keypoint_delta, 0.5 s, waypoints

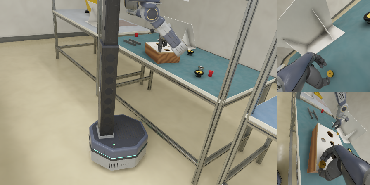R 239 567 1830, 1 100 -1, 8 1 100, 29, tips 13 24 124, 24 68 126, 6 67 125, -10 42 57, -22 42 51. L 303 625 2303, 0 100 0, -75 0 -66, 38, tips 15 -20 125, 24 -73 126, 6 -73 125, -10 -40 66, -21 -39 59. Base. Camera 1502, 5 48 88, 99 -10 0

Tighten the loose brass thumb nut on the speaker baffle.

R502500500535500520461499481t501501500i500499500m500500500r500499507l501498506 L500500500497500498503500503t500501500i500500500m500500500r500499499l500500500 B500500500
